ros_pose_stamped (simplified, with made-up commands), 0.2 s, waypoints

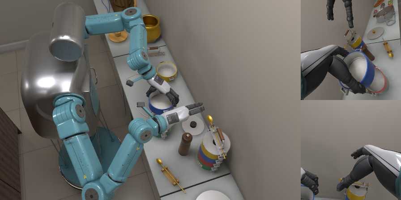R 516 -283 378, 52 53 -67, 84 -17 52, 96, tips 15 -12 123, 21 106 124, 4 106 125. L 448 -153 271, 6 -5 -100, -84 54 -7, 96, tips 15 17 120, 21 -111 121, 4 -110 124. Base. Camera 289 -793 1247, 9 55 -83, 99 -15 1
right_pose: {position: {x: 0.5155, y: -0.2828, z: 0.3778}, orientation: {x: -0.648, y: -0.645, z: -0.406, w: 0.001}}
right_gripper: {position: 0.0960}
right_thumb: {thumb_x: 0.0150, thumb_y: -0.0120, thumb_z: 0.1231}
right_index: {index_x: 0.0212, index_y: 0.1056, index_z: 0.1242}
right_middle: {middle_x: 0.0040, middle_y: 0.1063, middle_z: 0.1253}
left_pose: {position: {x: 0.4483, y: -0.1530, z: 0.2708}, orientation: {x: -0.478, y: 0.877, z: -0.034, w: 0.013}}
left_gripper: {position: 0.0960}
left_thumb: {thumb_x: 0.0151, thumb_y: 0.0169, thumb_z: 0.1201}
left_index: {index_x: 0.0214, index_y: -0.1112, index_z: 0.1212}
left_middle: {middle_x: 0.0044, middle_y: -0.1097, middle_z: 0.1238}
base: {forward: 0.0000, left: 0.0000, turn_left: 0.000}

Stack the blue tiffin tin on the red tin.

right_pose: {position: {x: 0.5156, y: -0.2828, z: 0.3778}, orientation: {x: -0.647, y: -0.645, z: -0.406, w: 0.001}}
left_pose: {position: {x: 0.4483, y: -0.1530, z: 0.2468}, orientation: {x: -0.478, y: 0.877, z: -0.034, w: 0.013}}
left_thumb: {thumb_x: 0.0130, thumb_y: 0.0056, thumb_z: 0.1228}
left_index: {index_x: 0.0202, index_y: -0.0944, index_z: 0.1260}
left_middle: {middle_x: 0.0051, middle_y: -0.0977, middle_z: 0.1257}
